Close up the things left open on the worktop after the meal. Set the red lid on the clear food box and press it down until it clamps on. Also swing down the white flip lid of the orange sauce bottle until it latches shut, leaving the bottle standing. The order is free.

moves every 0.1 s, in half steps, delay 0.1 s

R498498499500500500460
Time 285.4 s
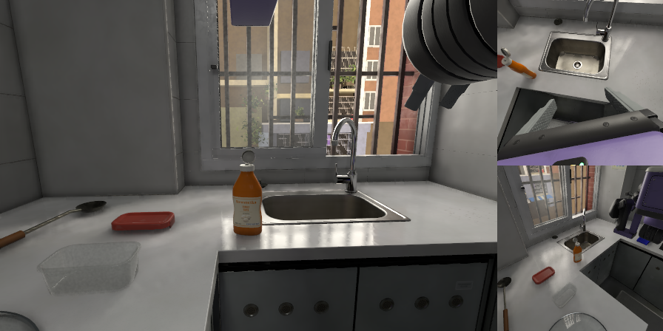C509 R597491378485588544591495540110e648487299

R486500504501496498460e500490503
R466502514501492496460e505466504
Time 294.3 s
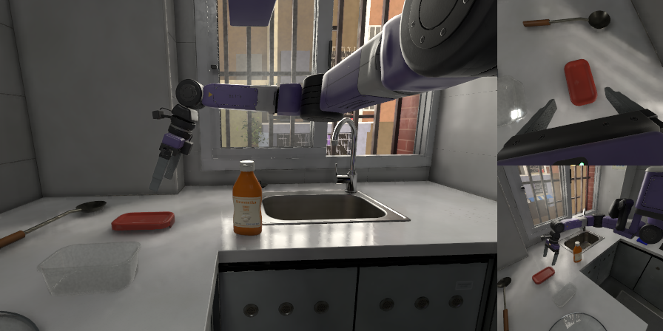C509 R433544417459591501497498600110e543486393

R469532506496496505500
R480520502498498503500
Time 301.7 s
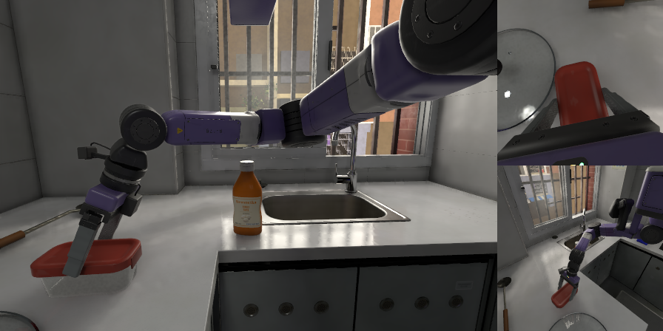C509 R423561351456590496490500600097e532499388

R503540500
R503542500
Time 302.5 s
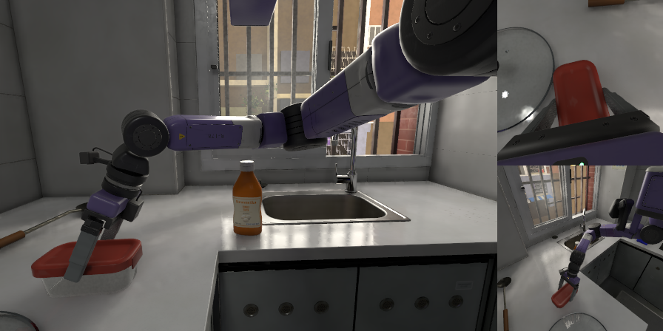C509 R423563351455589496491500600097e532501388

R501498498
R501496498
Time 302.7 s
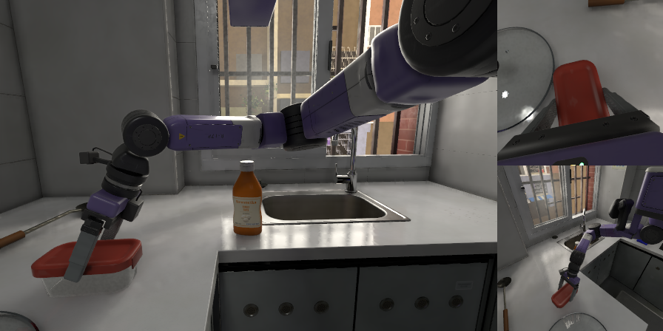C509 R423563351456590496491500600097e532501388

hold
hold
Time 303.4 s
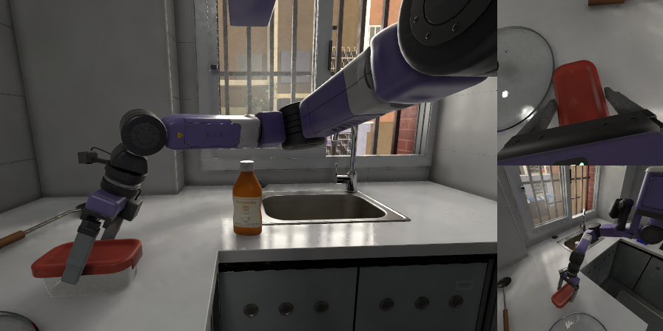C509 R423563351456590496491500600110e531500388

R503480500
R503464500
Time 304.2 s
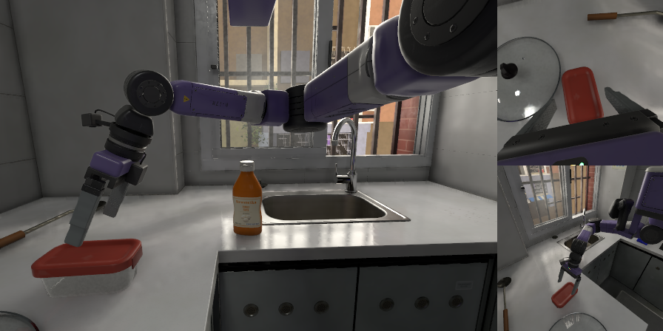C509 R428542352456590496491500600110e535487391

R514462501e506488502
R508472499e502488501
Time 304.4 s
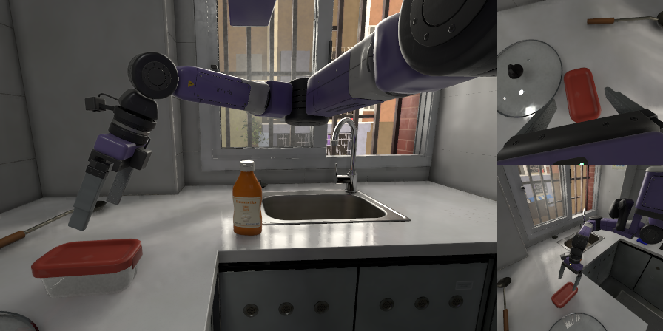C509 R430537352456590496491500600110e536486392

hold
R503494500
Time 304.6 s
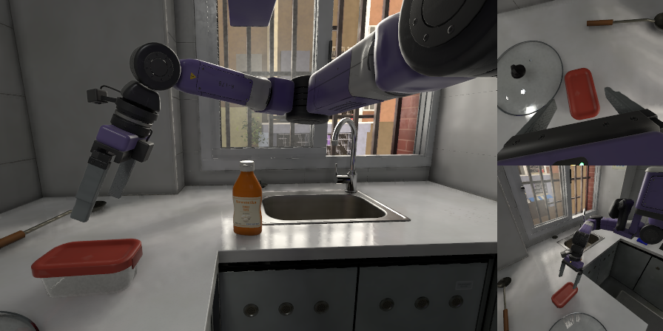C509 R431534352456590496491500600110e536485392

hold
hold
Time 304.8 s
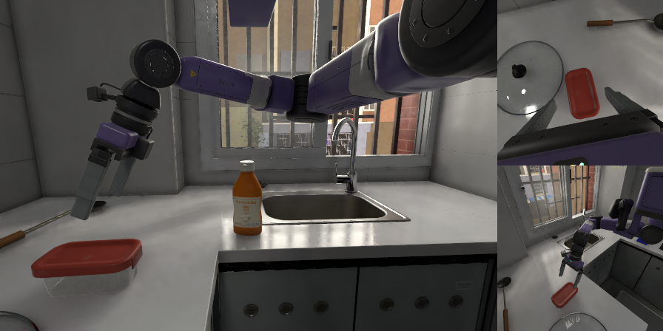C509 R431534352457590496491500600110e536485392

hold
hold
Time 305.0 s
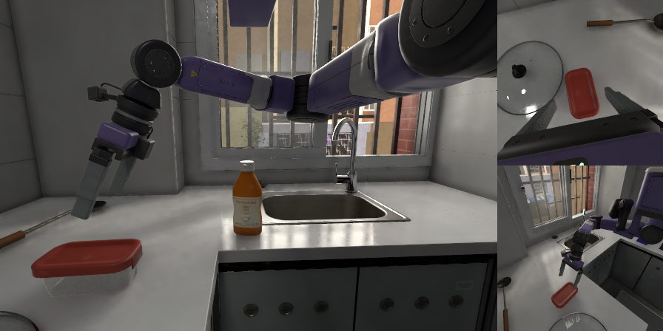C509 R431534352456590496491500600110e536485392

hold
hold
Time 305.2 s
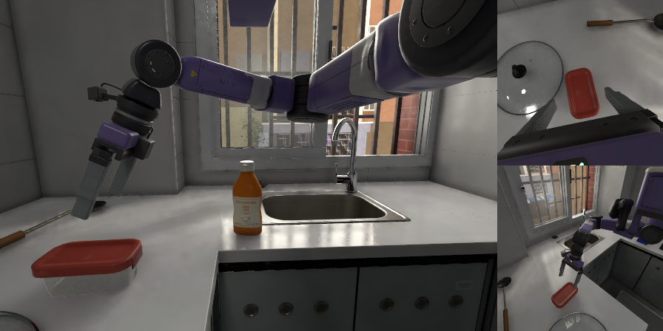C509 R431534352456590496491500600110e536485392

hold
hold
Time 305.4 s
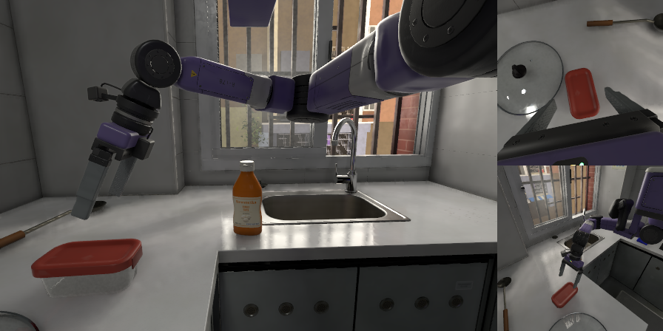C509 R431534352456590496491500600110e536485392

hold
hold
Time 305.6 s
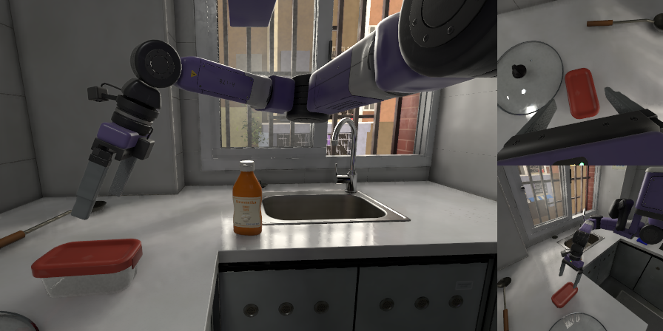C509 R431534352456590496491500600110e536485392

done
